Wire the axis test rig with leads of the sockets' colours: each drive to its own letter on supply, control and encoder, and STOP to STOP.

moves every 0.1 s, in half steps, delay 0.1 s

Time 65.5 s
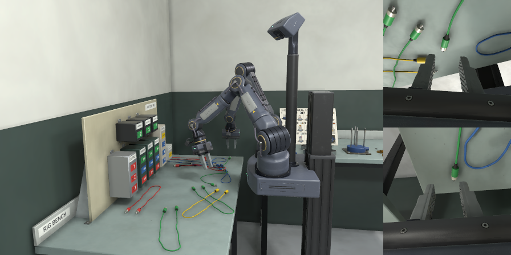C509 R562620767508594535402501520035e575496715 L519620653527593476566500575034e560515647

hold
hold
hold
hold
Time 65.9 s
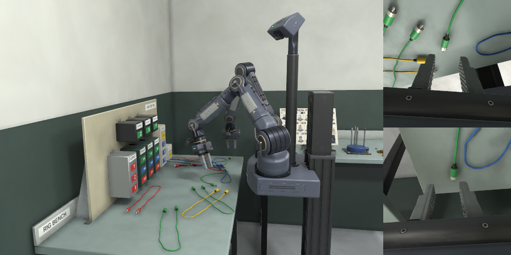C509 R562620767508594535402501520035e575496715 L519620653527593476566500575034e560515647

hold
hold
hold
hold
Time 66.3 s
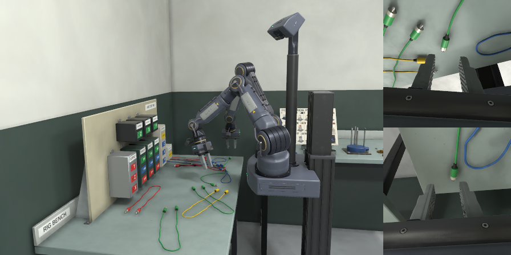C509 R562620767508594535402501520035e575496715 L519620653527593476566500575034e560515647

hold
hold
hold
hold
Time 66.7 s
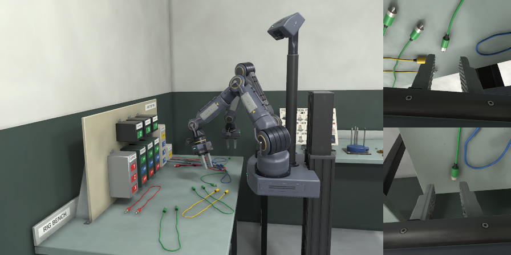C509 R562620767508594535402501520035e575496715 L519620653527593476566500575034e560515647

hold
hold
hold
hold
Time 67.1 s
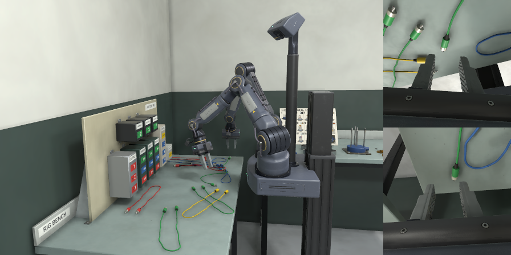C509 R562620767508594535402501520035e575496715 L519620653527593476566500575034e560515647

hold
hold
hold
hold
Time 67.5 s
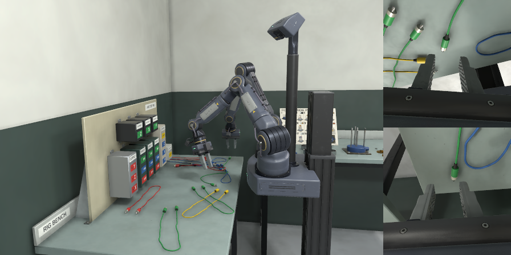C509 R562620767508594535402501520035e575496715 L519620653527593476566500575034e560515647

hold
hold
hold
hold
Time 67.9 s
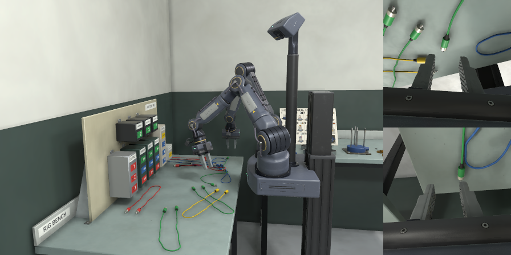C509 R562620767508594535402501520035e575496715 L519620653527593476566500575034e560515647

hold
hold
hold
hold
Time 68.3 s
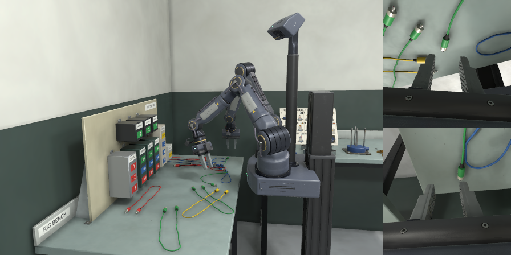C509 R562620767508594535402501520035e575496715 L519620653527593476566500575034e560515647

hold
hold
hold
hold
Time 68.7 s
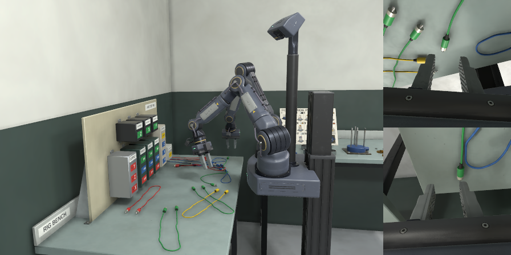C509 R562620767508594535402501520035e575496715 L519620653527593476566500575034e560515647

hold
hold
hold
hold
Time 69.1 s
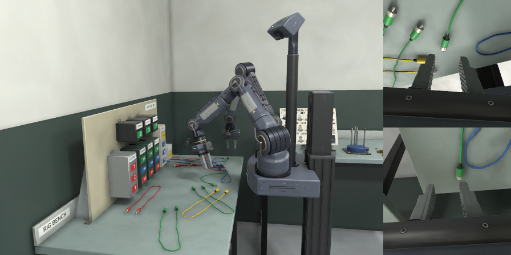C509 R562620767508594535402501520035e575496715 L519620653527593476566500575034e560515647

hold
hold
hold
hold
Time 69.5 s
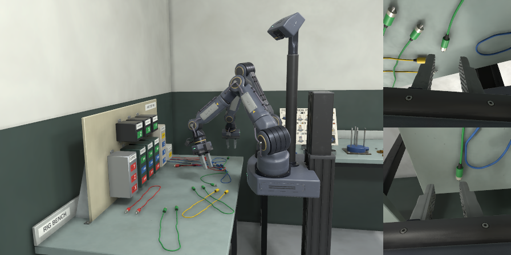C509 R562620767508594535402501520035e575496715 L519620653527593476566500575034e560515647

hold
hold
hold
hold
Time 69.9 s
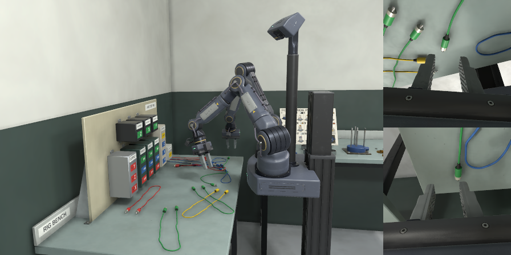C509 R562620767508594535402501520035e575496715 L519620653527593476566500575034e560515647

hold
hold
hold
hold
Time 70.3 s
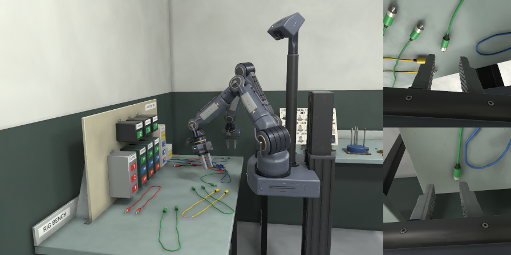C509 R562620767508594535402501520035e575496715 L519620653527593476566500575034e560515647

hold
hold
hold
hold
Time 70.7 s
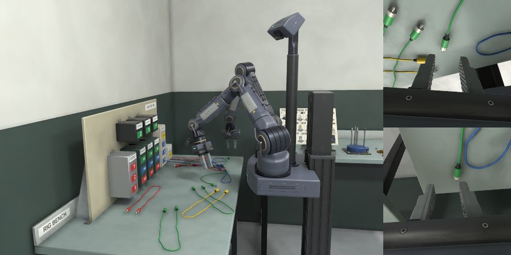C509 R562620767508594535402501520035e575496715 L519620653527593476566500575034e560515647

hold
hold
hold
hold
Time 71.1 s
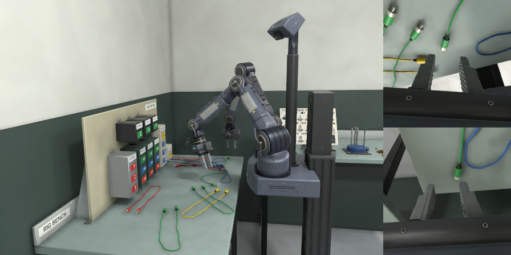C509 R562620767508594535402501520035e575496715 L519620653527593476566500575034e560515647

hold
hold
hold
hold
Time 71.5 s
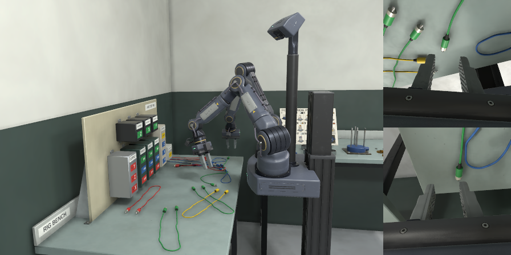C509 R562620767508594535402501520035e575496715 L519620653527593476566500575034e560515647

hold
hold
hold
hold
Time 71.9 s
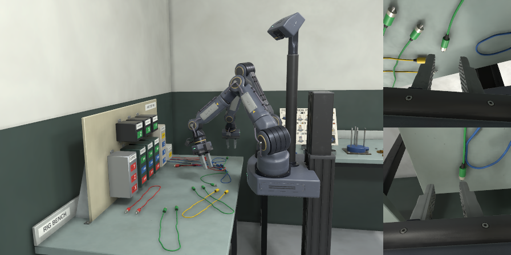C509 R562620767508594535402501520035e575496715 L519620653527593476566500575034e560515647

hold
hold
hold
hold
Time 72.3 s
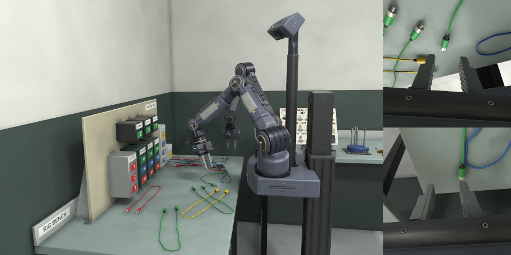C509 R562620767508594535402501520035e575496715 L519620653527593476566500575034e560515647

hold
hold
hold
hold
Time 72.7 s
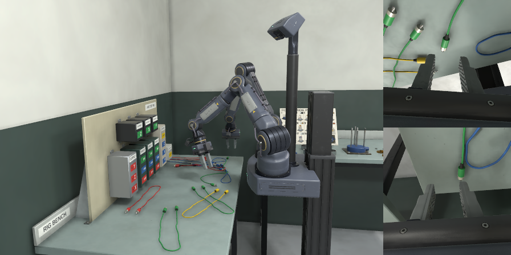C509 R562620767508594535402501520035e575496715 L519620653527593476566500575034e560515647

hold
hold
hold
hold
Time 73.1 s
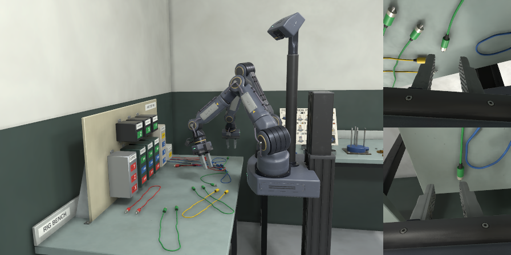C509 R562620767508594535402501520035e575496715 L519620653527593476566500575034e560515647

hold
hold
hold
hold
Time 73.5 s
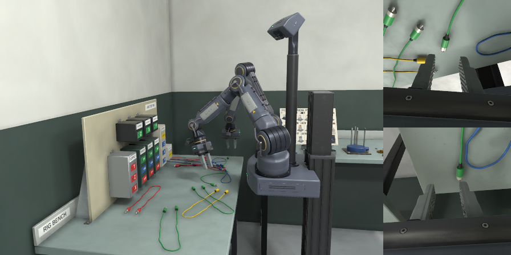C509 R562620767508594535402501520035e575496715 L519620653527593476566500575034e560515647

hold
hold
hold
hold
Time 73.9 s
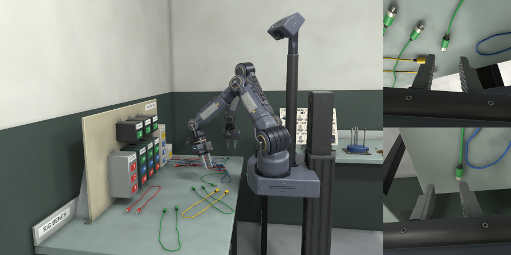C509 R562620767508594535402501520035e575496715 L519620653527593476566500575034e560515647

hold
hold
R469492487503480501500 L482494474503518501500
R433484475504458501500 L457490450503538503500
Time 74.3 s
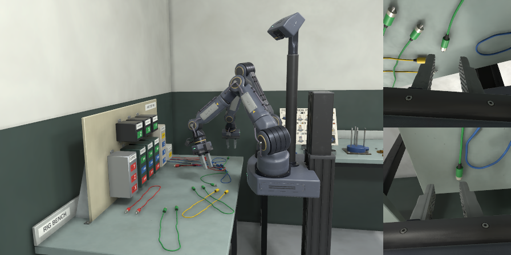C509 R562620767508594535402501520035e575496715 L519620653527593476566500575034e560515647

R402478461506440500500 L436486428503554503500
R384478457507428502500 L424484417503564503500
R376484453507422502500 L418482410505570503500
R376490451508422504500 L419480408505572503500
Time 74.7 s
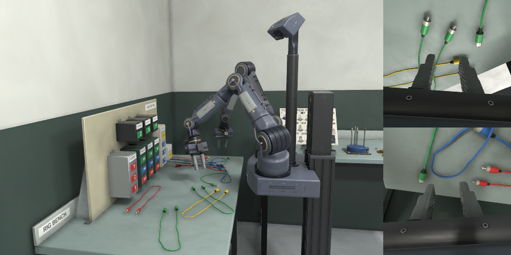C509 R542617760491592538402500478035e575495710 L506617639515594471589500546034e555511641

R375500449506422505500 L425480408504574501500
R375510449504420505500 L433480406504574501500
R378520450504422507500 L444480407504572501500
R379528448502422508500 L449480405504574501500
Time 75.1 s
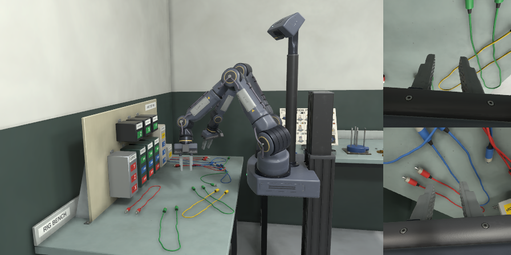C509 R511617748466590528437500422035e569500716 L487613617496596471599500486034e547503622

R387536447502428508500 L458482404504574499500
R397538452500434508500 L466480404503574497500
R414536458500444506500 L473480401503574497500
R437524473500458506500 L482480401503574497500
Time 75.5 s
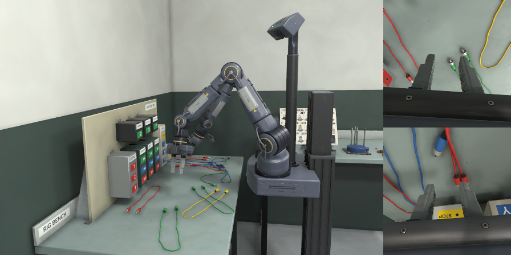C509 R487625737452587507484500401035e563513734 L478609596484597480577499436034e544498598

R468512485499476504500 L487480406503570497500
L490482409503566497500
L493486429501552497500
L494490447499540498500
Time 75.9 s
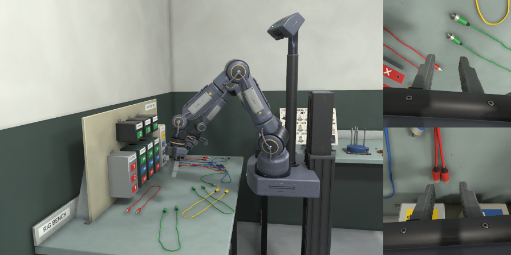C509 R481628735450586500499500400035e563519739 L475606577480598492537500407034e547497577

L498494473499522498500
hold
hold
hold
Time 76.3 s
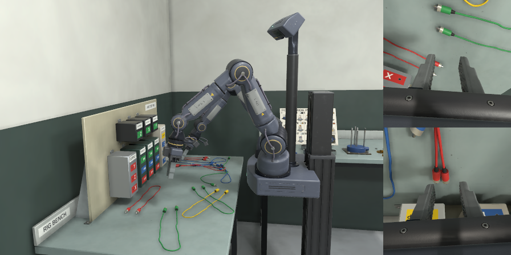C509 R481628735450586500499500400035e563519740 L474605572480598495524500403034e547497574

L502498499
hold
R501498497
L503500501
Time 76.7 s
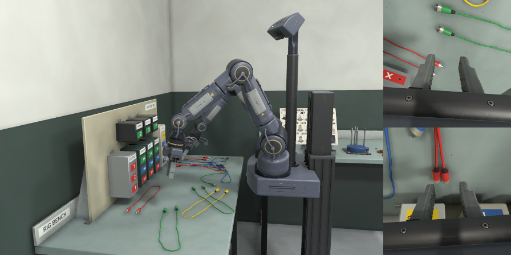C509 R481628735450586500499499400035e563519739 L475605572480598495524500403034e547497574

hold
hold
hold
hold
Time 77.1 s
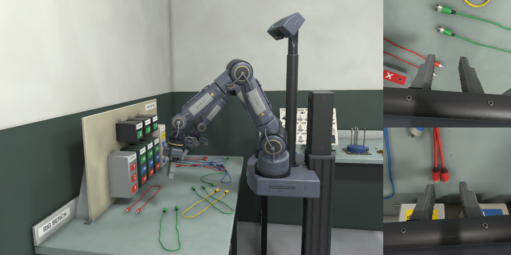C509 R481628735450586500499499400035e562518739 L475605572480598495524500403034e547497574

hold
hold
hold
hold
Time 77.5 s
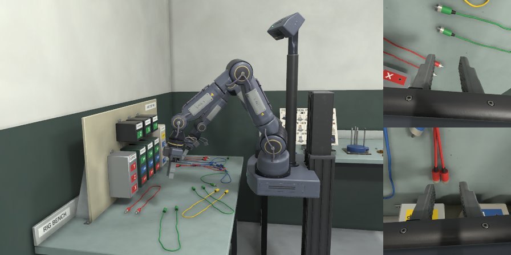C509 R481628735450586500499499400035e562518739 L475605572480598495524500403034e547497574

hold
hold
hold
hold
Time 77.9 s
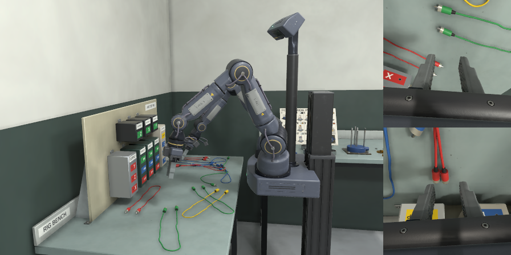C509 R481628735450586500499499400035e562518739 L475605572480598495524500403034e547497574

hold
hold
R473510500500500500490
R446524500
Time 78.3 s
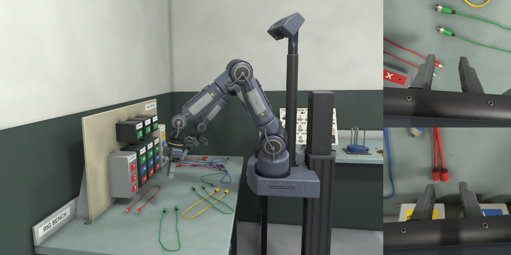C509 R480628735450586500499500400035e561520740 L475605572480598495524500403034e547497574

R433534500 L500498500
R436532503502500499500e456558505
R450534501e461554504
R467536502
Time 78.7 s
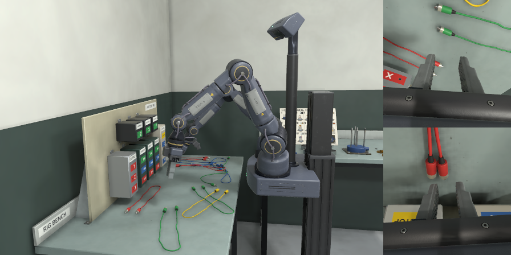C509 R468634735450587500499500400025e554529741 L474605572480598495524500403034e547497574

R494526500
R516514499
R531504499
R536500501
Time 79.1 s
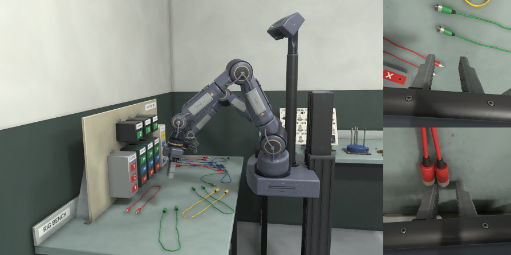C509 R466641735450587501499500400025e550533740 L474605572480598495524500403034e547497574

R538500501
R535500499
R523502499
hold
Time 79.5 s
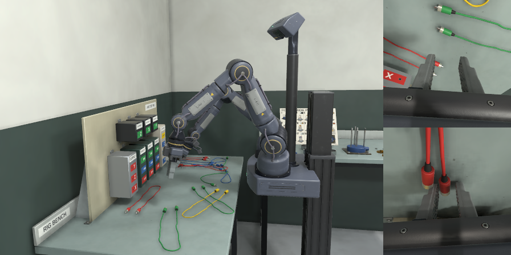C509 R472641735450587501499500400025e552530739 L475605572480598495524500403034e547497574

hold
R502500499500500500476
R502502499
hold
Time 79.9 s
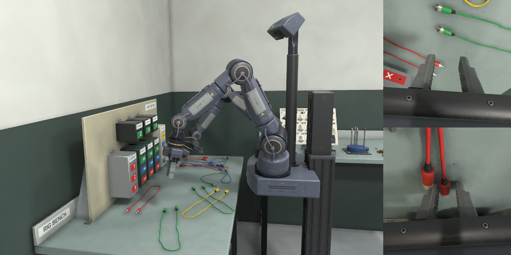C509 R473641735450587501499501400024e552529738 L474605572480598495524500403034e547497574

hold
hold
hold
hold
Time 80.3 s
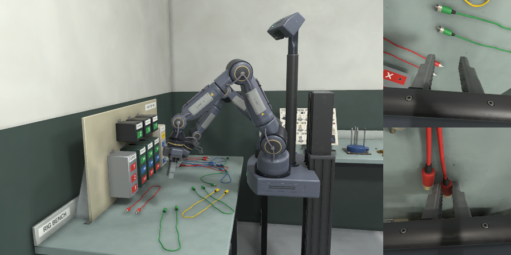C509 R473641735450587501499500400014e552529739 L475605572480598495524500403034e547497574

hold
hold
hold
hold
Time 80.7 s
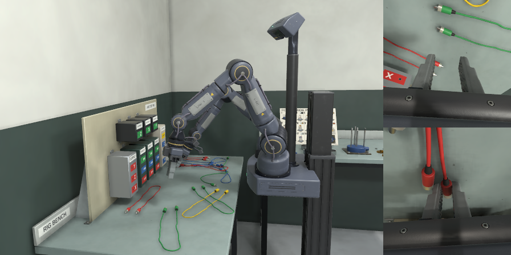C509 R473641735450587501499500400014e552529739 L475605572480598495524500403034e547497574

hold
hold
hold
hold
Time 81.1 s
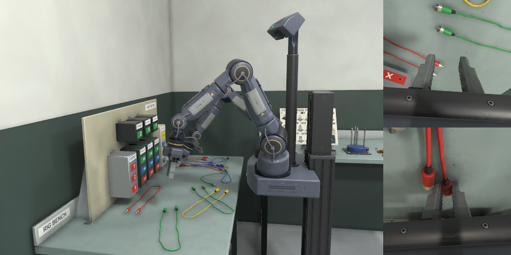C509 R473641735450587501499500400014e552529739 L475605572480598495524500403034e547497574

hold
R522472495
R539442486500502500500
R539424456500506500500
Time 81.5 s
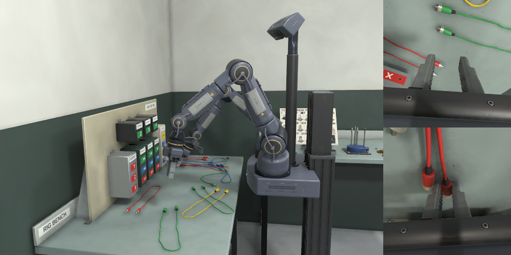C509 R475639735450587501499500400014e553527738 L474605572480598495524500403034e547497574

R532428423500508500500
R512452396500508500500e486440389
R493476383500508500500e466464372
R483490379499510498500e463480361
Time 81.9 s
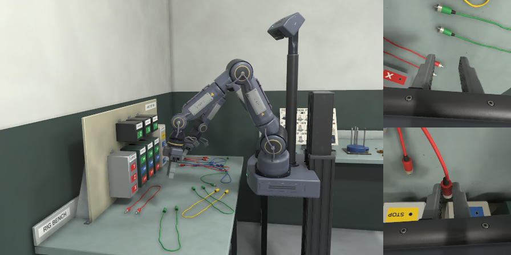C509 R481625720450586503494500400014e556511721 L475605572480598495524500403034e547497574

R482490376500510500500e474488362
R481488372500510500500e483496373
R480488376500510500500e489504392
R467496395500508500500e483518426
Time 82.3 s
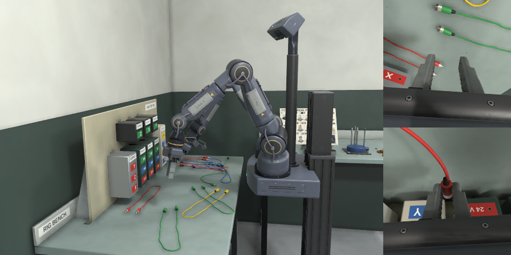C509 R476623690451587507486500401014e549508687 L474605572480598495524500403034e547497574

R452504421501506502500e472530458
R441512460500504500500e462538491
R440514487500504500500e461542510
R463510501e475528514
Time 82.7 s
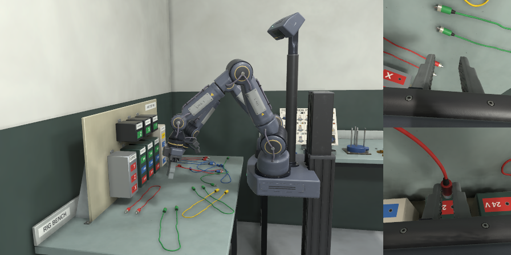C509 R465624676452587510481501402014e542515682 L474605572480598495524500403034e547497574

R489502504e490510507
Re498502501
R503498501
hold
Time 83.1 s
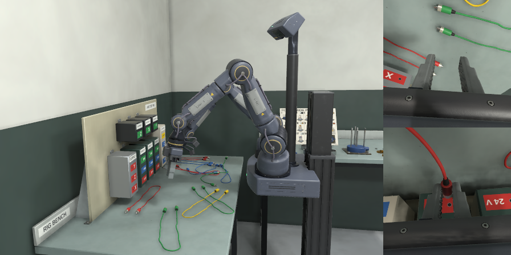C509 R461625676451587510480501402014e541516683 L475605572480598495524500403034e547497574

hold
hold
hold
hold
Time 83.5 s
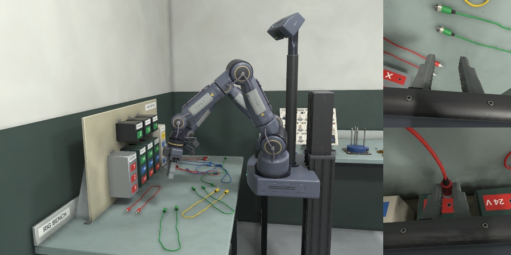C509 R461625676451587510480501402014e541516683 L474605572480598495524500403034e547498574

hold
R485498505498500501500
R467496508
R466498511
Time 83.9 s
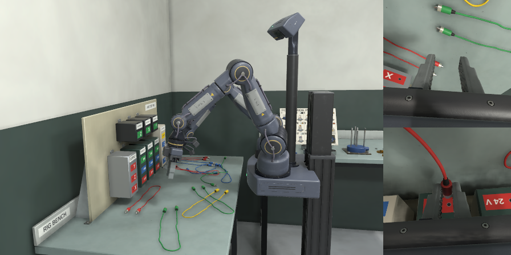C509 R459625676451587510480500402014e540518685 L475605572480598495524500403034e547498574

R475498506501500502500
R478496505
R481498506
R479498507
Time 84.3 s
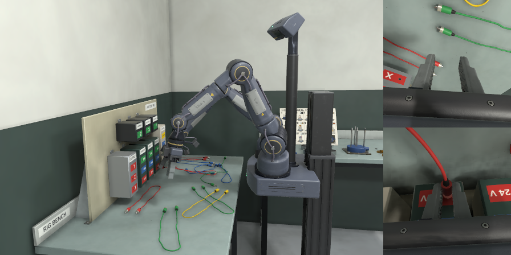C509 R453625677451587510480500402014e538521687 L474605572480598495524500403034e547498574

R475498506
R477498507
R485496505
R492496502
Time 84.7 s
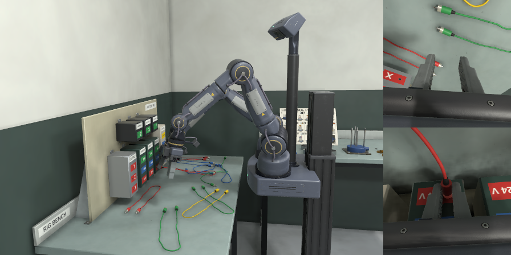C509 R451625678453588510480500402014e536523689 L475605572480598495524500403034e547498574

R503496501
R504496501
hold
hold
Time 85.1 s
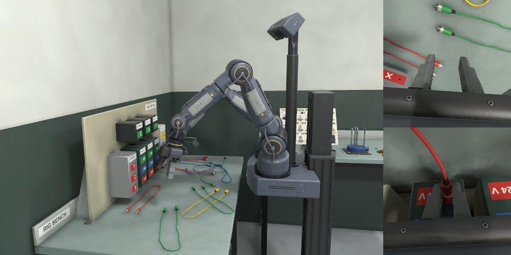C509 R451625678451587510480500402014e537522687 L474605572480598495524500403034e547498574

hold
hold
hold
hold
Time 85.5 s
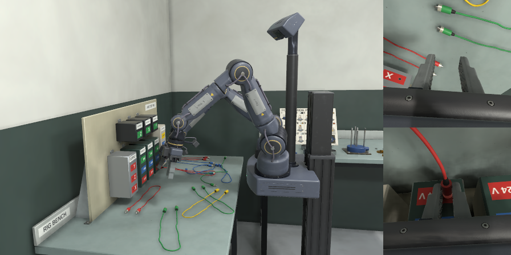C509 R451625678451586510480500402014e537522687 L474605572480598495524500403034e547498574

hold
hold
hold
hold
